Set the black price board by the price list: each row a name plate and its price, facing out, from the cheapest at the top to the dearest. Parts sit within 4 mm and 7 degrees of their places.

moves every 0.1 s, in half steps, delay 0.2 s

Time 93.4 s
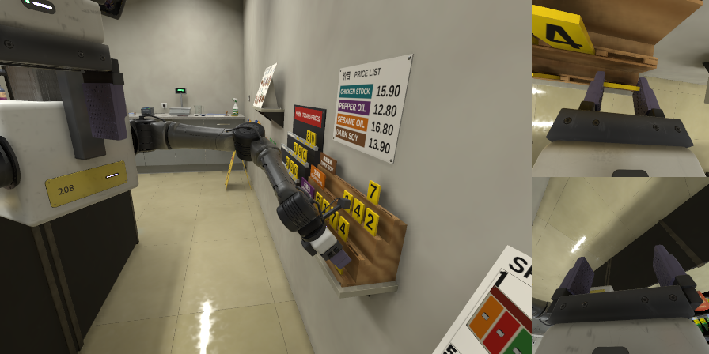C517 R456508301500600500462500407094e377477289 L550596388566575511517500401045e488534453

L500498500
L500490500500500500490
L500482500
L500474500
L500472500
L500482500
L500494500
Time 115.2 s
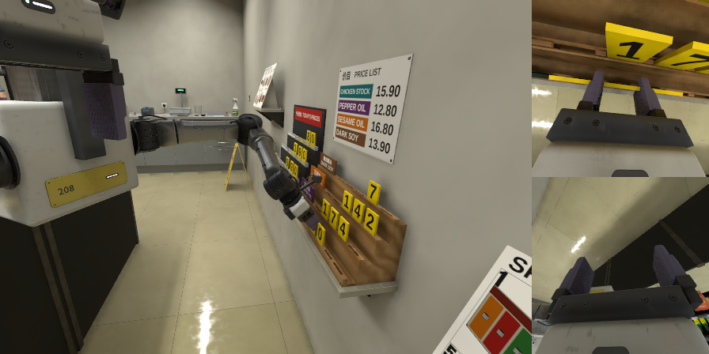C517 R456508301500600500462500407094e377477289 L542596434566574511516500401046e485531499

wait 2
L500492500500500500490
L500482500
L500474500e498484505
L500472500e498482505
L500482500e498486505
L500494500
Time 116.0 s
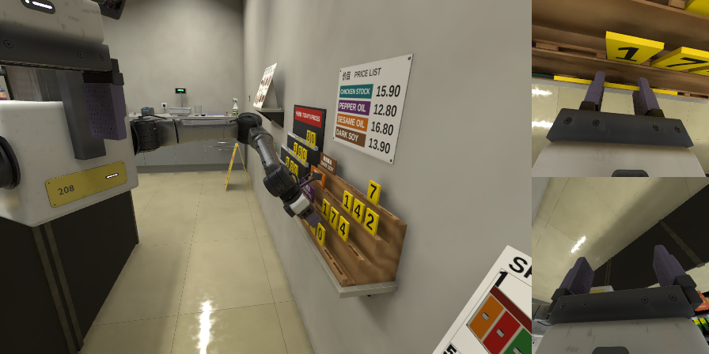C517 R456508301500600500462500407094e377477289 L542592433566574511516500401045e484528500

hold
hold
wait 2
L485486499
L468474499
L453476516
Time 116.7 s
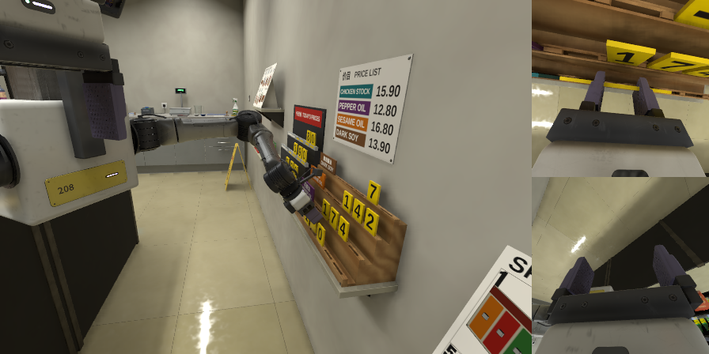C517 R456508301500600500462500408094e377477289 L542590433566574511516500401045e484527500

L443486541
L453492573e464494575
L469498599e452498589
L480500610e441506597
L481500610e432510598
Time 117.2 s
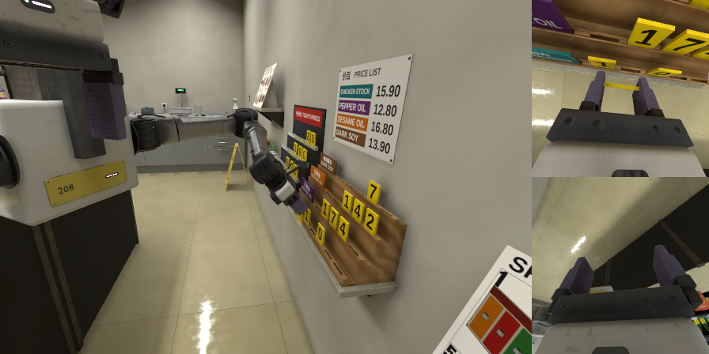C517 R456508301500600500462500408094e377477289 L529586444566574511516500401045e476525517

L481500610e425514595
L481500610e420516588
L481500610
L481500610
L481502610
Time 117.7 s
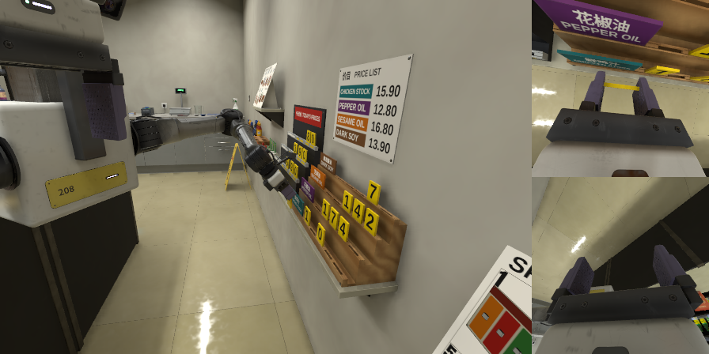C517 R456508301500600500462500407094e377477289 L524585474566574511516500401045e455529541

L482500611
L481500610
L481500610
L481500610e406530533
L484500611e413532524
